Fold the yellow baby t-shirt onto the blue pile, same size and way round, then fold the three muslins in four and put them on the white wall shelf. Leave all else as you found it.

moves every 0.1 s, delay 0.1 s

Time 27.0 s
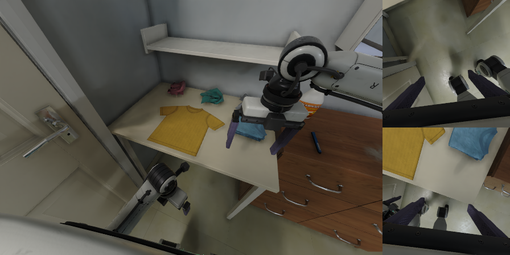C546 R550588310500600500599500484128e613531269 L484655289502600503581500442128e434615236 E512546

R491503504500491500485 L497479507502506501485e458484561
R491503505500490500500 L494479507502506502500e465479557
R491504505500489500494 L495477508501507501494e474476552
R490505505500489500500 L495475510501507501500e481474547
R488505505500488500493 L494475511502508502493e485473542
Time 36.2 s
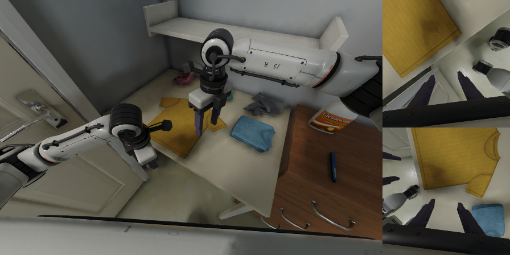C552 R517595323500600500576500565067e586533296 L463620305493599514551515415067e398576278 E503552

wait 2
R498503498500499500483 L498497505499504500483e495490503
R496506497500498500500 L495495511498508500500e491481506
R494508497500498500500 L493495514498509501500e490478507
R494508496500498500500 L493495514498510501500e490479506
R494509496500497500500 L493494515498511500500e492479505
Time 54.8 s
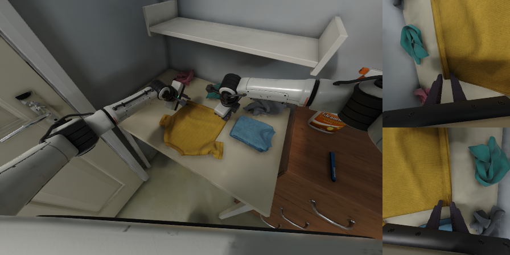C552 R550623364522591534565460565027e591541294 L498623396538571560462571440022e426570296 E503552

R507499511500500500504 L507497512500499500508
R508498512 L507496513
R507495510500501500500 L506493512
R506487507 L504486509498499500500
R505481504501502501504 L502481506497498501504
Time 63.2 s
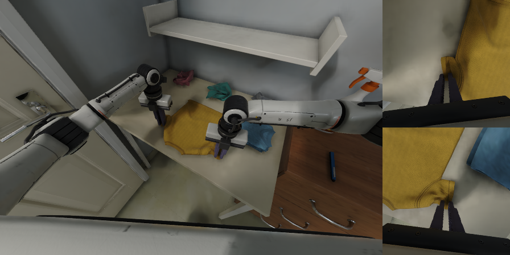C552 R532627311500600500596500473012e602547288 L466627356500600501598500479011e421568296 E503552

R501503500500500500497 L499504500500500500497
R501504500
hold
R501504500499500499495 L499504500499499501495
R501503500499500499495
hold
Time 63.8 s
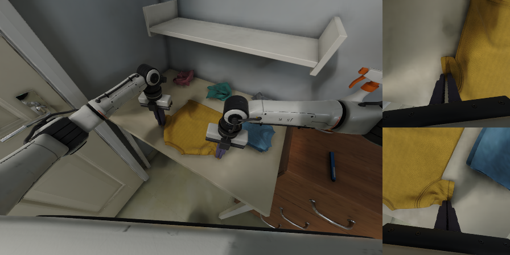C552 R532627311500600500596500473002e602547288 L466627356500600501598500479008e421569296 E503552

hold
R501504500
hold
hold
hold
hold
hold
R501503500
hold
hold
R500504500
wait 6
R501503500
hold
hold
R500504500
hold
hold
L499505499
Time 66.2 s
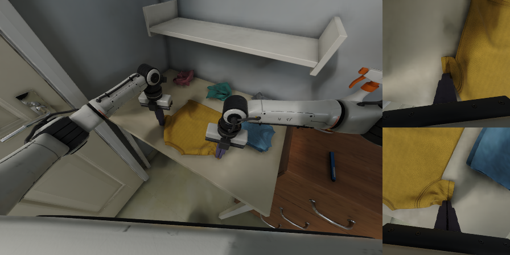C552 R532627311500600500596500473002e602547288 L466627356500600500598500479000e421568296 E503552

hold
hold
hold
L499504499
hold
R501503500
hold
L499505500
R501504500
L499504499
hold
hold
hold
L499505500
hold
hold
L499504499
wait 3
L499505500
R501503500
hold
R500504500
L499504499
hold
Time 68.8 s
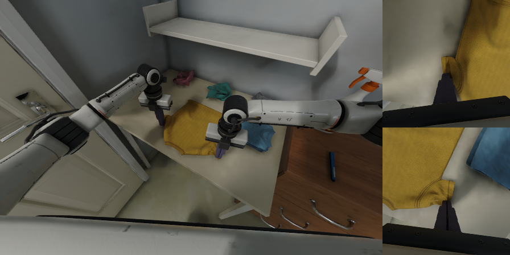C552 R532627311500600500596500472002e602547288 L466627356500600501598500479000e421568296 E503552

hold
R501502499500499500500 L497501501500505500500
R502500499500498500500 L494498502499510500500
R502498499500497500500 L492495502499511500500
R502496499500497500500 L493493502500511500500
R502495500500497500500 L493492503500512500500
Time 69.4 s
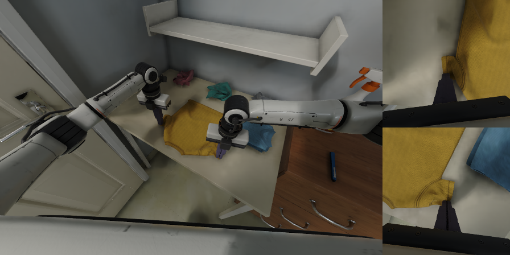C552 R533627310500600500597500475002e603547287 L464626356500600500595500468000e420567296 E503552

R501495500500497500500 L494493503500511500500
L497496501500506500500
R500499500 L499499500
hold
hold
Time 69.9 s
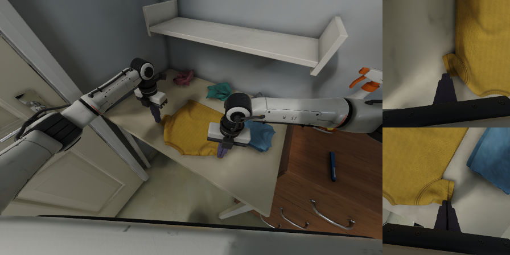C552 R533625310500600500598500479002e604546287 L461623357500600500589500454000e418565296 E503552

R500500500 L501496502500499500509
L503493504500498500520
L505491504500498500500
L505491504500498500530
L505493503500497500500
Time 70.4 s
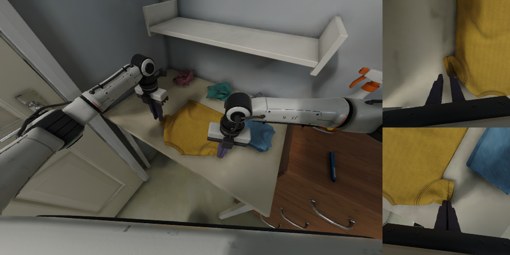C552 R533625310500600500598500479002e604546287 L462621358500600500590500456018e420564297 E503552

L506495501500496500500
L507496500500497500500
L507498498500497500500
L504499498
hold
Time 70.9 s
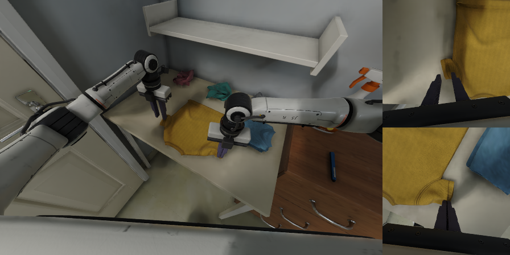C552 R533625310500600500598500479002e604546287 L466618359500600500593500462030e423563299 E503552

hold
L500500501500504500500
L500500501500508500500
L500501501500510500500
L499501501500511500500
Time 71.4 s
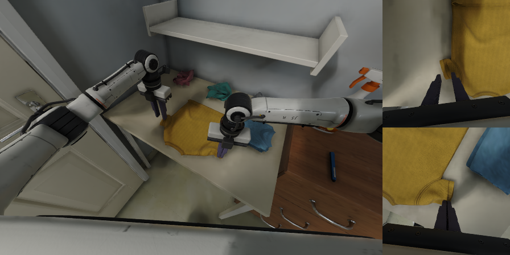C552 R533625310500600500598500479002e604546287 L466618359500600500589500455030e423563299 E503552

L499500501500511500500
L499500501501511500500
L500500501501512500500
L500501501500513500500
L499501501500514500500
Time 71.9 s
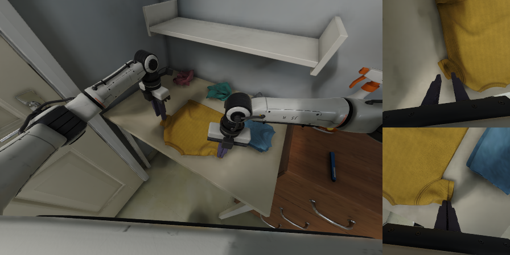C552 R533625310500600500598500479002e604546287 L466618359500600500577500436030e422562299 E503552

L499500501500515500500
L499500501500515500500
L500500501500516500500
L500501501500516500500
L500501501500517500500
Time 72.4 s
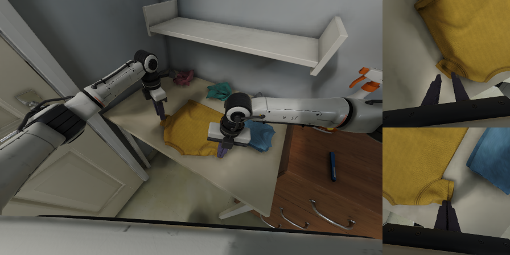C552 R533625310500600500598500479002e604546287 L466618360500600500557500418030e422561299 E503552

L499501501500518500500
L499500501500517500500
L500501501500517500500
L500501501500518500500
L500501501500518500500
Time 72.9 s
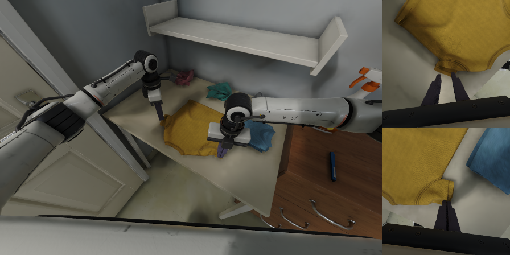C552 R533625310500600500598500479002e604546287 L465619361500600500523500403030e422560300 E503552

L500501500501517500500
L500502500501516500500
L500502500500516500500
L500501501500516500500
L500501501500515500500
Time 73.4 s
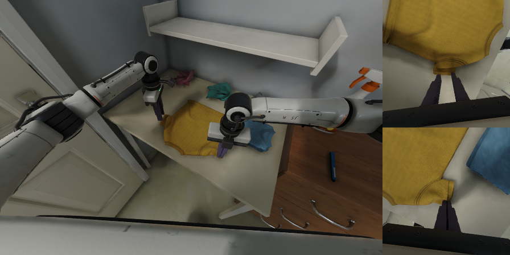C552 R533625310500600500598500479002e604546287 L465619361500600500493500400030e421559300 E503552

L500501500500513500500
L500502500500512500500e498496501
L500503500500508500500
L500505500500503500500
L500508500
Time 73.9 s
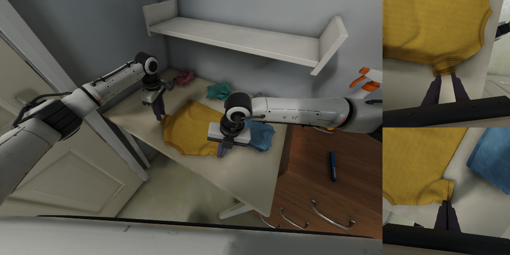C552 R533625310500600500598500479002e604545287 L465620361500600500469500405030e421558300 E503552

L500510500
L500511500
L500510500
L500506500
hold
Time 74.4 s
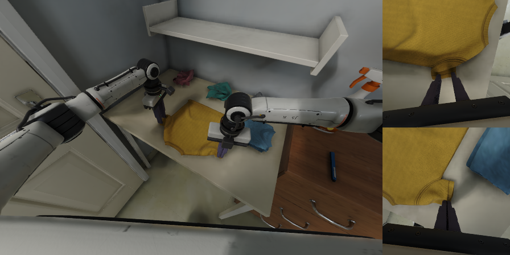C552 R533625310500600500598500479002e604545287 L465626361500600500469500405030e422560299 E503552

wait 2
L500501500
L500502500
L500503500
L500504500
L500504500
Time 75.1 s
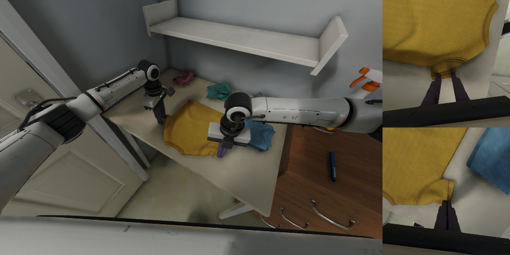C552 R533625310500600500598500479002e604545287 L465627361500600500469500405030e422561299 E503552

L500504500
L500504500500500500492
hold
hold
hold
L499504499500500501503
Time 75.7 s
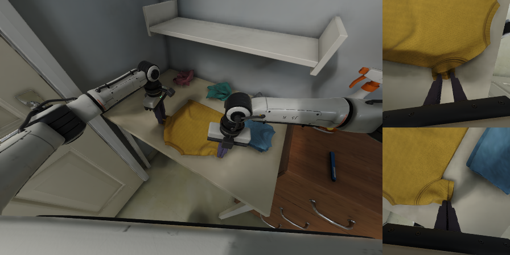C552 R533625310500600500598500479002e604546287 L465627361501600501469501405022e422561299 E503552

hold
L499504499499500500494
hold
L499504500500500500490
L499504500500500501490
